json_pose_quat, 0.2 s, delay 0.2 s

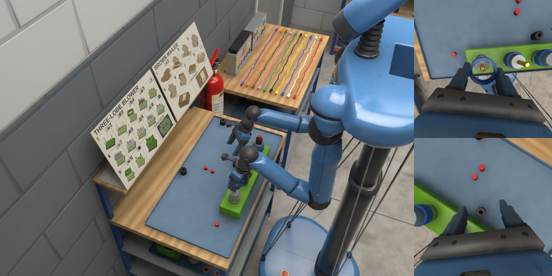R 493 -42 128, 32 28 -91, 67 -74 0, 72. L 384 206 196, 23 -6 -97, -25 -97 0, 58. Base. Camera 41 1214 1557, 30 -63 -71, -91 -41 -2
{"right": {"position": [0.493, -0.042, 0.128], "rotation": [0.076, -0.911, -0.349, -0.203], "gripper": 0.072}, "left": {"position": [0.384, 0.206, 0.196], "rotation": [0.015, 0.985, -0.125, 0.120], "gripper": 0.058}, "base": [0.000, 0.000, 0.000]}

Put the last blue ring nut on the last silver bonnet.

{"right": {"position": [0.493, -0.043, 0.128]}, "left": {"position": [0.383, 0.206, 0.167], "gripper": 0.052}}
